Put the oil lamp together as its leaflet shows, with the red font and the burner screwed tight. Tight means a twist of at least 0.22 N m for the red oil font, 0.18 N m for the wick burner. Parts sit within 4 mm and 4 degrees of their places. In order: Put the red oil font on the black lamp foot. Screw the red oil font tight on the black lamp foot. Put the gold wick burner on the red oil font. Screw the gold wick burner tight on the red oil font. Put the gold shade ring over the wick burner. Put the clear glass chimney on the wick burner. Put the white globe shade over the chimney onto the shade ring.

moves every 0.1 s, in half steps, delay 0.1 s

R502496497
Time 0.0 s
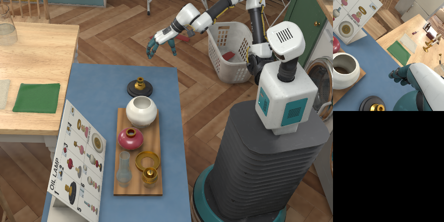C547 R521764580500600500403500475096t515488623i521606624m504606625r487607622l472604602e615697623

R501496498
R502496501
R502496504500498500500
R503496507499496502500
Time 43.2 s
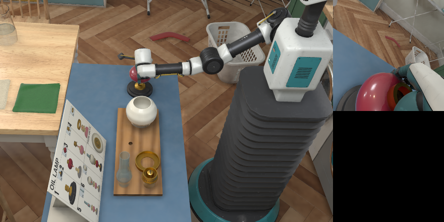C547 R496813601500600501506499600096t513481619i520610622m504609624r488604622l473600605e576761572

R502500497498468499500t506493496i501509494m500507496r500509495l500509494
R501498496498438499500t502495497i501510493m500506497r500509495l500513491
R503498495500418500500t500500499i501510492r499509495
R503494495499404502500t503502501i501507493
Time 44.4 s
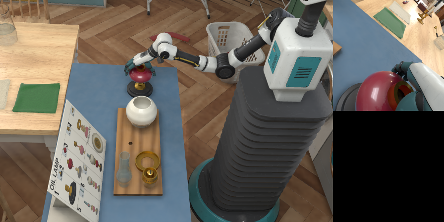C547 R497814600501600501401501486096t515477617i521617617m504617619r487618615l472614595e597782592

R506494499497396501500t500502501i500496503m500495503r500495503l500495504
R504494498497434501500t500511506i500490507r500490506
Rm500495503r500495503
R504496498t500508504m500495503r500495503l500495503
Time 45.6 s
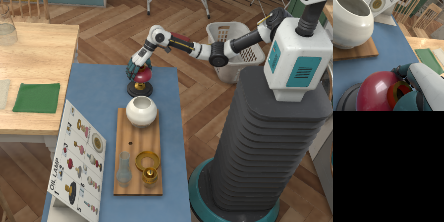C547 R498813600501600501421501438096t515484621i522610622m504608623r487605621l472603603e591776601

R497502498499602502500t500528506i498483505r500495501
R496500499501600503500t500527506i498483505
R496502499502600501500t501525506i499485505m500495501r501497501
R497502501502602501500t501524506i499487504m500497500r501499500
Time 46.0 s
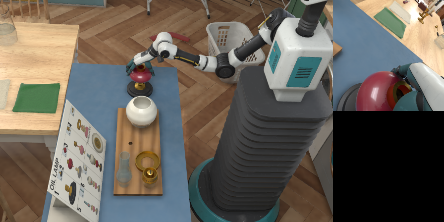C547 R497813600501600500400501505096t515483621i522610622m504608624r487604622l472603603e597783589

R497502501502596501500t501523506i499488504
R497500501502578501500t501521506i498488504m500498500r500499500
R499500502502564501500r500499500
R499500502502560501500t501521506
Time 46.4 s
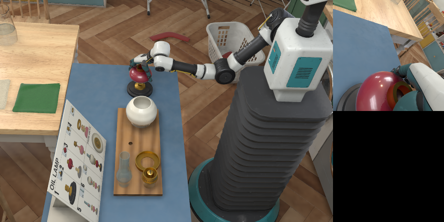C547 R497813600501600499424501565096t515482621i522610622m504608623r488604621l472603603e594780577

R499500502503560499500t502520506i498489504
R501500503503560499500t503519505i498490503m500499500
R501500503503550499500t505518505r500499501
R502500501503528499500t506517505
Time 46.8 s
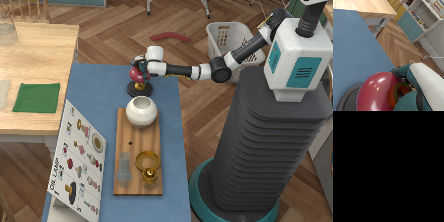C547 R496813601500600500460500592096t512482620i523611622m504608623r488604621l472603603e586773573

Rt507521506i497489503
Rt508523506i497488503m500499500r500498500
Rt509523507i496488504
R504502501500506500500
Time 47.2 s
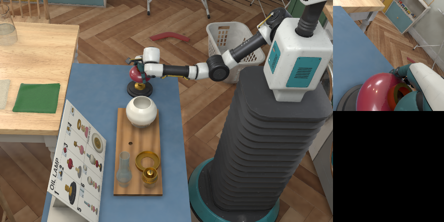C547 R496813601500600500466500594096t512482620i523610623m504607623r488603622l472603603e585772573

R504502501500518500500t510523506r500499500
R504502501500530500500t510522506i495490502
R506502502503540499500t510519506i494491503
R508502503503542499500r499496501
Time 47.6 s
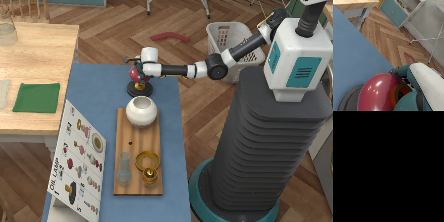C547 R495813601500600499476501597096t513483621i525609623m505608623r488605621l472603603e583770573

R511502502501530498500t510519505r499495502
Rt511519505i493492502r499494502
Rt511517505i492493502
hold
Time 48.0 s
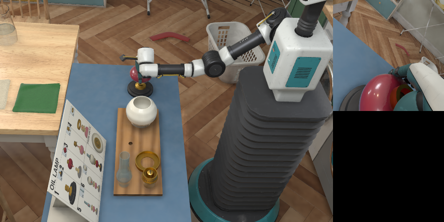C547 R495813601500600500489500599096t515483621i524608623m505608623r488606621l472603603e579766572

Rt510518505i492491502m499498501
Rt505510503i497496501m500499500r500497501
R508504498500506500500t500501500i501500500m500499500r500499500
R508502498502502501500t499498499i501502499m500502499r500502500l500502499
R507502500502500501500t499496497i500504498m500504497r500504498l500504497
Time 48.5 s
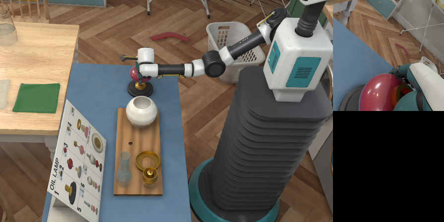C547 R496813601500600500489500599096t515483621i524609623m505608623r487607621l472603603e579766572

R506500499501498498500t499492495i499509494m500510494r500510494l500508495
Rt499493495i497509493m500507496l500508494
R501484498500498500500t500497498i498505496m500504499r500507496l500507495
R501464498i498500500
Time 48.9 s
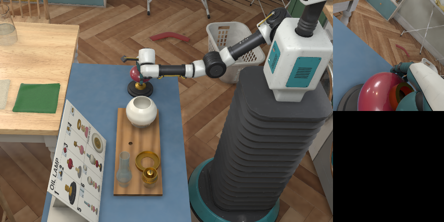C547 R496814601501600500487500599096t515476617i523617618m505616618r487615616l472610598e580767572

R502444497t501501501
R502432497
R501430498t500501500
R503436499
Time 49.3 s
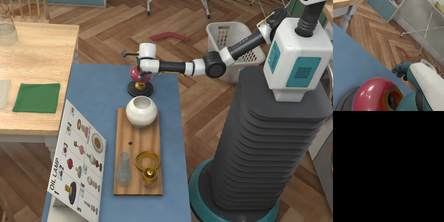C547 R496803601500600500487500599096t515476617i521617618m505617619r487618615l472614595e579766572

R501438496500494500500t500508505i500489507m499490507r500489507l500490507
R496432488500482500500t500512506i500487507m499489506r500487507l500489508
R491430477500466500500i500484506m500488505r500487505l500490506
R488440468500452500500t500515503i500485502m500487501r500487501l500491505
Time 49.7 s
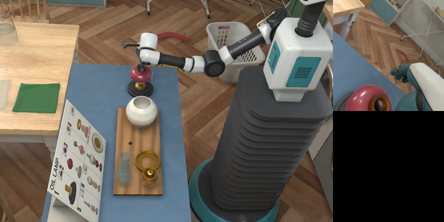C547 R495789600500600500478500598096t515485622i521606624m504608625r487607621l472605602e578764570

R484450463500444500500t500511502i500490500m500488500r500488500
R484460463500442500500t500505501i500492499m500488500r500489500l500497502
R484466463500440500500i500498499m500495500r500495500l500498501
R484472463500440500500t500499500i500498500m500496500r500497500l500496502
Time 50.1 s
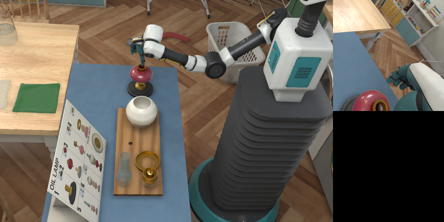C547 R492781593500600500446500584081t515497624i521592626m504594625r487594622l472598606e579764568

R484474463500440500500t500504500l500498501
R484476463500440500500t500506500l500498501
R483478464499442502500l501497501
R485480465499446502500i500499500m500499500
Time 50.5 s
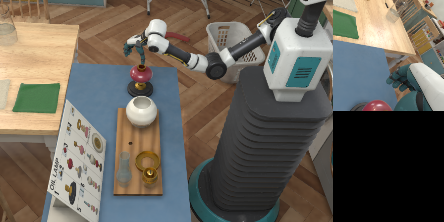C547 R488776586501600500416501554076t515499624i521590625m504591625r487591622l472595607e579764567

R489484473499456502500t500508501i500496500m500498500
R493488478500466500500t500502500i500501500m500500501
R496492485500476500500i500502500m500501500
R498494492
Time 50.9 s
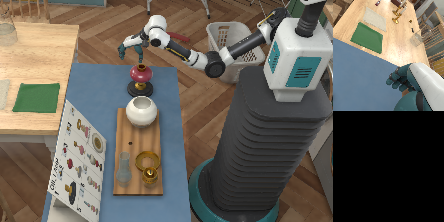C547 R485773580501600500403500523068t515506625i521588626m504589625r487591622l473592608e578763569

hold
hold
hold
B501502503
B502509514
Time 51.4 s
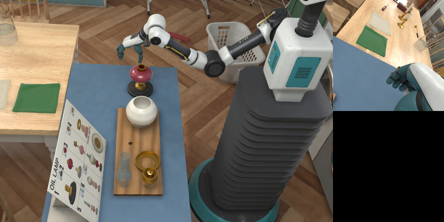C547 R485773579500600500402500518072t515504624i521590626m504591625r487591622l473592608e577763569

B504520530
B506531546
B507538557
R502496489 B508543565
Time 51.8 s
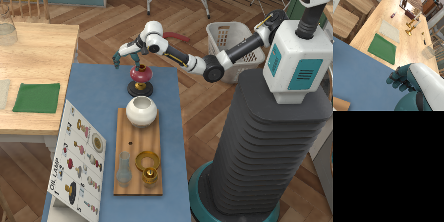C547 R481773559500600500401500510072t515504624i521590626m504591625r487591622l473592608e574763555

B508546570
B508545567
B507541561
B506533550
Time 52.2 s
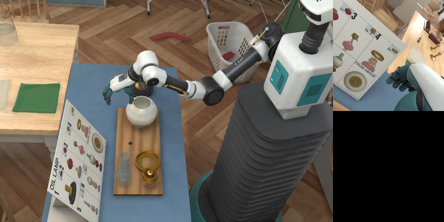C547 R479773505501600500400501490072t515504624i521590626m504591625r487591622l473592608e571763521

B505523536
B503512519
hold
hold
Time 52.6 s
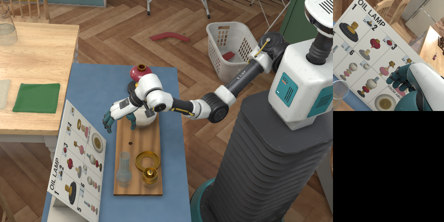C547 R483773475500600501402500479072t515504624i521590626m504591625r487591622l473592608e572763502

hold
hold
hold
hold
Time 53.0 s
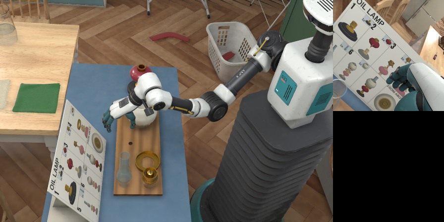C547 R482773477500600500402500479072t515504624i521590626m504591625r487591622l473592608e572763502

hold
hold
R504494501500498500500
R513484492500488500500
